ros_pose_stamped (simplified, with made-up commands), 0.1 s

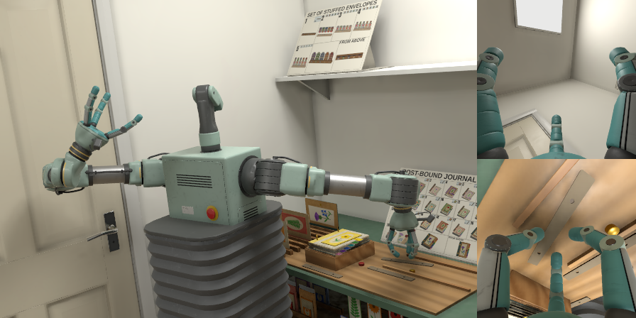R 488 -408 46, 0 0 -100, -100 -3 0, 39, tips 0 -28 146, 24 14 146, -24 14 146. L -263 78 680, 53 -39 75, 43 -64 -64, 142, tips 0 82 147, 71 -41 147, -71 -41 147. Base. Camera -1237 -1199 756, 74 64 -17, 64 -76 -11
right_pose: {position: {x: 0.4877, y: -0.4080, z: 0.0460}, orientation: {x: 0.719, y: -0.696, z: 0.000, w: 0.001}}
right_gripper: {position: 0.0389}
right_thumb: {thumb_x: 0.0000, thumb_y: -0.0276, thumb_z: 0.1463}
right_index: {index_x: 0.0238, index_y: 0.0138, index_z: 0.1464}
right_middle: {middle_x: -0.0237, middle_y: 0.0137, middle_z: 0.1463}
left_pose: {position: {x: -0.2625, y: 0.0776, z: 0.6799}, orientation: {x: -0.200, y: 0.293, z: -0.883, w: 0.308}}
left_gripper: {position: 0.1421}
left_thumb: {thumb_x: 0.0000, thumb_y: 0.0820, thumb_z: 0.1466}
left_index: {index_x: 0.0711, index_y: -0.0411, index_z: 0.1465}
left_middle: {middle_x: -0.0711, middle_y: -0.0411, middle_z: 0.1465}
base: {forward: 0.0000, left: 0.0000, turn_left: 0.000}

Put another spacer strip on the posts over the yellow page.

right_pose: {position: {x: 0.4867, y: -0.4080, z: 0.0423}, orientation: {x: 0.718, y: -0.696, z: 0.000, w: 0.001}}
right_gripper: {position: 0.0393}
right_index: {index_x: 0.0245, index_y: 0.0141, index_z: 0.1461}
right_middle: {middle_x: -0.0238, middle_y: 0.0137, middle_z: 0.1462}
left_pose: {position: {x: -0.2628, y: 0.0775, z: 0.6798}, orientation: {x: -0.200, y: 0.292, z: -0.883, w: 0.308}}
